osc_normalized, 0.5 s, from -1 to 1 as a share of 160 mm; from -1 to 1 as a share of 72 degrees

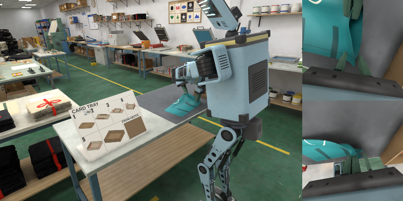R 432 -104 893, -53 -3 -85, 11 -99 -4, 2. L 341 -139 841, 20 8 -98, 15 -99 -5, 32. Base. Camera -525 1073 1474, 71 -58 -40, -64 -76 -5

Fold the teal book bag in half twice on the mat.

[0.000, 0.000, 0.000, 0.000, 0.000, 0.000, 0.92, 0.003, -0.055, 0.056, -0.010, 0.049, 0.000, 0.01, 0.000, 0.000, 0.000]
